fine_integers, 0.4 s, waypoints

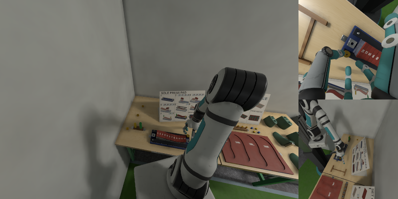R 330 -236 895, -12 10 -99, 73 68 -2, 42, tips 0 -28 146, 112 -36 129, 17 24 147, -17 24 146, -110 -35 130. Base. Camera 21 167 1634, 70 -16 -69, -23 -97 0
33036,-23603,89497,-11927,-27419,-642,4179,0,-2830,14644,11173,-3627,12932,1705,2372,14679,-1698,2374,14646,-10991,-3547,13045,0,0,0

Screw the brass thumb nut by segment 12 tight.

33069,-23614,84817,-13432,-26734,-278,4145,0,-2788,14601,11131,-3584,12969,1682,2347,14667,-1673,2347,14633,-11104,-3575,12958,-1,2,0
